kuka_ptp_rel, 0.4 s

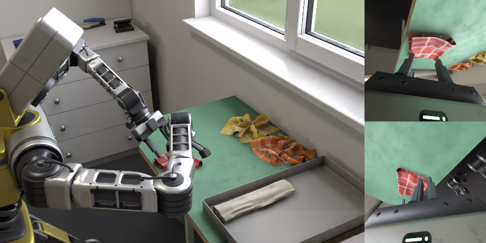R joints 85 36 -86 101 -93 75 114, 468 -71 66, 13 28 -95, -73 -62 -28, 11. L joints 109 40 -122 116 75 -32 7, 463 57 63, 37 -49 -79, 92 29 25, 54. Torso joints 298. Base. Camera 20 -1078 875, 35 79 -50, 90 -44 -5

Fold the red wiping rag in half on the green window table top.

R: PTP_REL {A1 1.36, A2 -9.31, A3 -2.49, A4 -9.05, A5 0.13, A6 6.28, A7 13.54}
R: GRIP(7.6)
L: PTP_REL {A1 -3.87, A2 -2.26, A3 4.37, A4 -11.52, A5 26.27, A6 -5.80, A7 -24.32}
L: GRIP(56.5)
